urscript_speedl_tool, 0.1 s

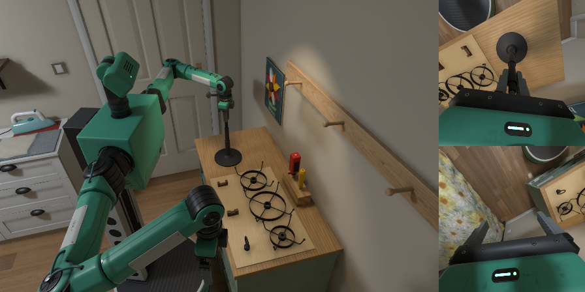R -61 723 444, 0 100 -1, 15 1 99, 110. L -14 909 1408, -1 100 0, 35 0 94, 18. Base. Camera 1195, -4 62 79, 100 6 0

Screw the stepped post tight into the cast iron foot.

speedl(in_tool([0.002, -0.003, 0.001, 0.00, 0.00, 0.00]), a=5) # right
rq_move(0) # right
speedl(in_tool([-0.003, 0.003, 0.000, -0.01, 0.00, 2.24]), a=5) # left
rq_move(255) # left
set_base([0.000, 0.000, 0.00])
